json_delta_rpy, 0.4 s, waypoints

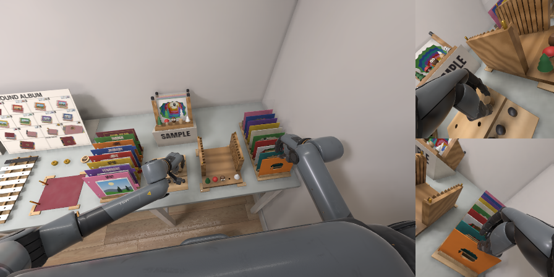R 427 -364 167, 0 0 -100, 100 1 0, 13, tips 17 32 124, 25 62 125, 6 62 125, -13 40 67. L 474 79 43, 1 -1 -100, -89 45 -1, 8, tips 17 -28 124, 25 -62 125, 6 -44 75, -13 -40 66. Base. Head -8 55. Camera 122 -10 776, 57 -8 -82, -14 -99 0

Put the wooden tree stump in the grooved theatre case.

{"right": {"position": {"x": -0.1, "y": 0.1, "z": 0.1}, "thumb": {"thumb_x": 0.4, "thumb_y": 0.0, "thumb_z": 0.2}, "index": {"index_x": -0.4, "index_y": 0.2, "index_z": 0.0}, "middle": {"middle_x": 0.0, "middle_y": 0.2, "middle_z": 0.1}, "ring": {"ring_x": 0.0, "ring_y": 0.2, "ring_z": 0.6}}, "left": {"position": {"x": -6.7, "y": -1.3, "z": 17.5}, "grip": 0.00, "thumb": {"thumb_x": 0.8, "thumb_y": -9.9, "thumb_z": -2.7}, "index": {"index_x": -1.1, "index_y": 10.9, "index_z": -3.6}, "middle": {"middle_x": 0.0, "middle_y": 0.0, "middle_z": -3.0}, "ring": {"ring_x": 0.0, "ring_y": 0.0, "ring_z": -2.5}}, "base": {"forward": 0.1, "left": 0.0, "turn_left": 0.0}}
